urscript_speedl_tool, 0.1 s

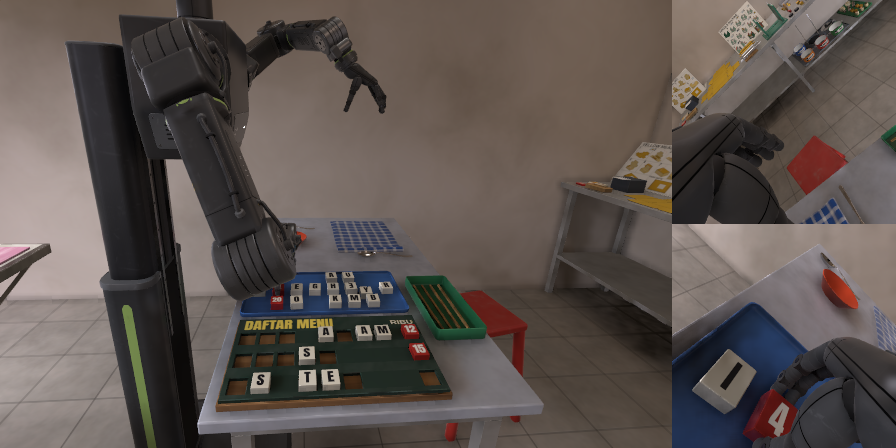R -138 460 824, 0 100 0, -11 0 99, 33, tips 12 14 105, 20 60 106, 5 60 106, -8 34 55, -18 33 50. L 78 12 1013, 0 100 0, -99 0 -11, 81, tips 13 10 103, 18 -89 104, 3 -90 105, -11 -90 102, -24 -88 86. Base. Camera 482, 1 32 95, 100 -3 0

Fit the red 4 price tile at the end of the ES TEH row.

speedl(in_tool([-0.018, -0.024, -0.114, 0.00, 0.00, 0.00]), a=5) # right
rq_move(199) # right
set_thumb([0.009, 0.065, -0.009]) # right
set_index([-0.009, -0.020, 0.002]) # right
set_middle([0.000, -0.026, 0.001]) # right
set_ring([0.000, 0.000, 0.000]) # right
set_little([0.005, 0.000, -0.013]) # right
speedl(in_tool([0.000, 0.000, 0.000, 0.00, 0.00, 0.00]), a=5) # left
rq_move(0) # left
set_thumb([0.000, 0.000, 0.000]) # left
set_index([0.000, 0.000, 0.000]) # left
set_middle([0.000, 0.000, 0.000]) # left
set_ring([0.000, 0.000, 0.000]) # left
set_little([0.000, 0.000, 0.000]) # left
set_base([0.000, 0.000, 0.00])
